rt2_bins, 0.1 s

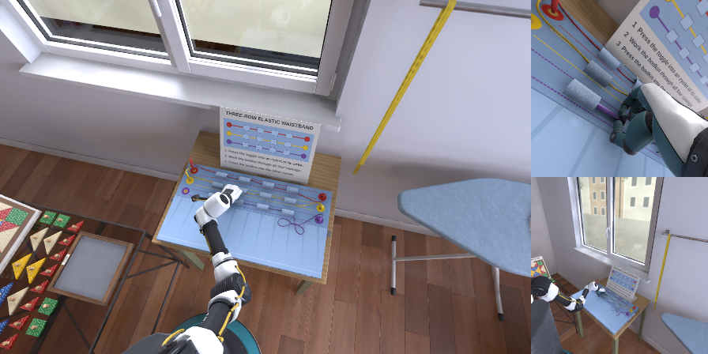R 483 -525 -2, -6 -5 -100, 66 -75 0, 3, tips 18 33 107, 18 59 108, 7 43 74, -10 40 66, -22 39 60. Base. Camera -13 -364 1118, 40 -27 -88, -58 -82 -1

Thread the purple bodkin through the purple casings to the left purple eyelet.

0 128 128 128 128 128 128 255 128 128 128 128 126 128 128 128 128 128 128 128 128 128 128 128 128 128
